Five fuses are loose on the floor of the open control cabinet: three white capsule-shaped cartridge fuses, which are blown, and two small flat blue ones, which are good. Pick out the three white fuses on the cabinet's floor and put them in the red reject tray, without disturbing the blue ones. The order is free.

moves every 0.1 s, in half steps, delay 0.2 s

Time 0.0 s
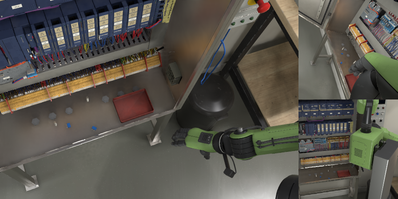C568 R565777316500600500408500540096t515488623i521606624m504606625r487607622e648687308

hold
Rm500498500
Ri498500500m500481499r500489501
Ri496500500m500456485r500458494
Ri495500500m502446462r502437467
Rm502461457r503451448
Ri498500500m502484471r502480459
Rr501497481
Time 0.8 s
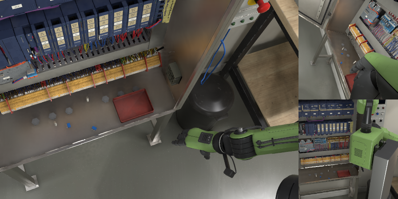C568 R565777316500600500408500540073t515488623i516604624m506547590r489542589e648687308

Rm500499494r500499493
Rt500501500i500499500m500500495r500501495
R490492501500502500500t500509501i500491501
R476482503502506502500t500514501i500488501
R460472506502510504500t500515501i500485501
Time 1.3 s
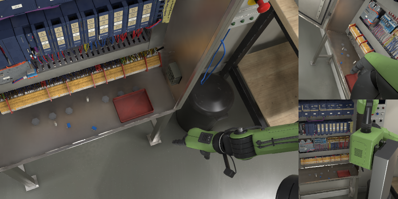C568 R564776316500600500409500541067t515491624i515601625m506543574r490540567e648687308

R448460507502516506500t500513500i500486500
R437448511501520510500t500513500i500487500
R429440512501524512500t500513500i500488500
R427432514501526516500t500512500i500488500
R425428514499528518500t500510500i500489500
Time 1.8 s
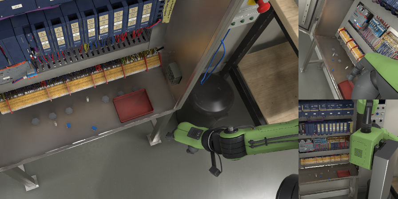C568 R550765319493600502416493555033t515514624i515579625m506544574r490541566e643692309

R429426514499530520500t500508500i500495500
R433426515497530522500t500502500i500497500
R437426515495528522500t500503500
R441428515495528524500t501510497i501488497m500500499r500500499
R443428515493526524500t500502500i499499500m500500501r500499500
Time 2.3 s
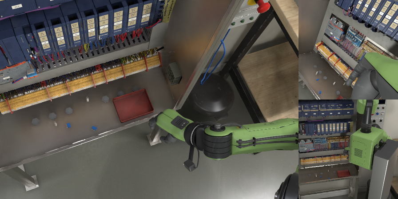C568 R531745322475597504437481575018t515524624i516569625m506543574r490541566e633703309

R447428513493526524500t501511497i501490497m500500499r500500499
R451430513491524524500t499496501i499505501m500500501r500500501
R453430514491524526500
R453430514489524525500
R455430514489522525500
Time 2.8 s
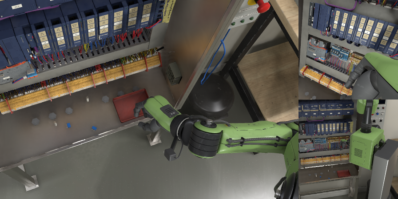C568 R516726326455589504462476589012t515528624i515566625m506543574r490540566e618714308

R457432512489520525500r500500499
R459432512487520527500
R461432510485520527500
R461430510483520525500
R463434510483518523500
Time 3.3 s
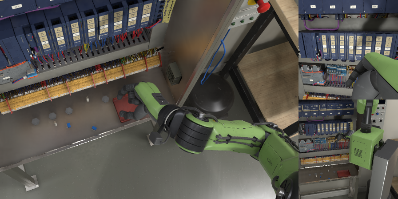C568 R504707329435576505485482597015t515525624i515568625m506543575r490540566e598720308

R465438510485516523500
R470446508487514519500
R476452507487512517500
R480460505489510513500
R484468503491508512500
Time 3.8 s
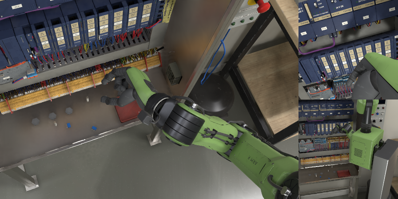C568 R495690331422563505502495600015t515525624i515568625m506543575r490540566e578720308

R490478501494504508500
R496490502
hold
hold
hold
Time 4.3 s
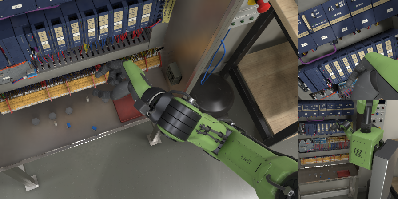C568 R492685332419559505506500600015t515525624i515568625m506543575r490540566e572719308

R500502498
R500506498e500506500
R500512500e500514500
R500520500e498522500
R500526500e498528500
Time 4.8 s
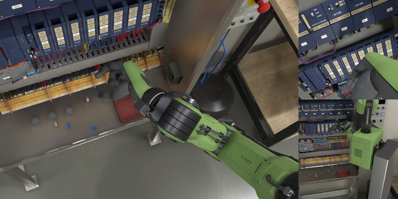C568 R492687331419559505506500600015t515525624i515568625m506543575r490540566e572720308

R500532500e498534500
R500538500e500538500
R500544500e504542500
R500548500e508544498
R500550500e508544498
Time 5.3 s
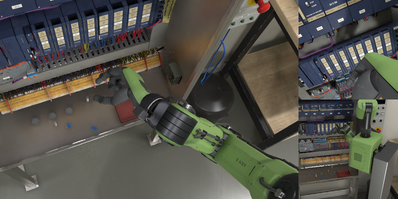C568 R492697331419559505506500600015t515525624i515568625m506543575r490540566e573729308

R500546500e504544498
R500540500e498542500
R498540498e500542500
R500538498e498540500
R500540500e500540500
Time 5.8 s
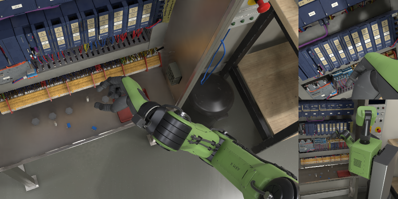C568 R492709332419559504505500600015t515525624i515568625m506543575r490540566e574741308

R500540500e502540500
R500542500e500540500
R500542500e500542500
R500540500e498542500
R500542498e500542500
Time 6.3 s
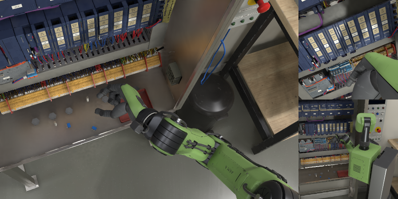C568 R492720332419559504506500600015t515525624i515568625m506543575r490540566e574752308

R500540498e498542500
R498540500e496542500
R498542500e500542500
R500542500e502542500
R500540498e500540500
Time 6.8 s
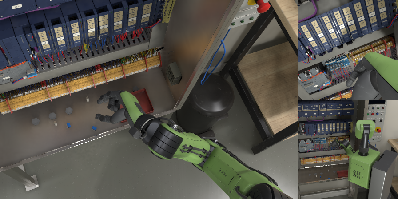C568 R492732332419559504505500600015t515525624i515568625m506543575r490540566e574764308

R500540498e500540500
R500540500e500540500
R500540500e500540502
R500538500e498540502
R500542500e500542500
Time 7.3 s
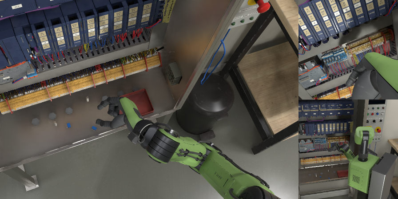C568 R492743332419559504505500600015t515525624i515568625m506543575r490540566e574775308

R500542500e500542500
R500542500e500542500
R500540500e498540500
R500542498e500542500
R500542498e500542500
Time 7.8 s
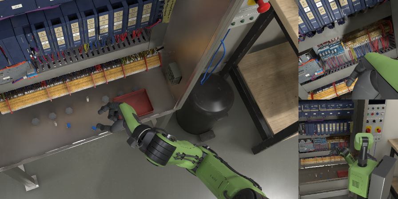C568 R492754332419559504506500600015t515525624i515568625m506543575r490540566e574786308

R500542500e500542500
R500540500e498542500
R500542500e500542500
R498542500e500542500
R500542500e500542500
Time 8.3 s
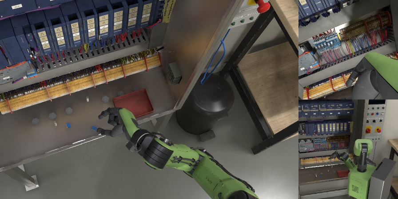C568 R492765331419559504506500600015t515525624i515568625m506543575r490540566e574797308

R500540498e498542500
R500540500e498542500
R500544500e500542500
R500542500e500542500
R500538500e498540500
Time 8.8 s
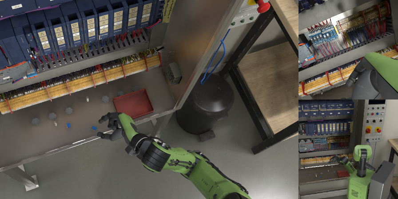C568 R492777332419559504506500600015t515525624i515568625m506543575r490540566e574809308

R500532500e492538502
R500526498e488534501
R500520498e492524502
R500512500e498514500
hold
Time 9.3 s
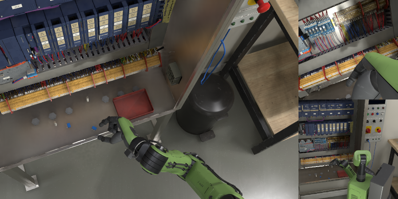C568 R492785331419559505506500600015t515525624i515568625m506543575r490540566e572818308

hold
hold
R500502500
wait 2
R500506500
R500516500e500516500
R500526500e496530502
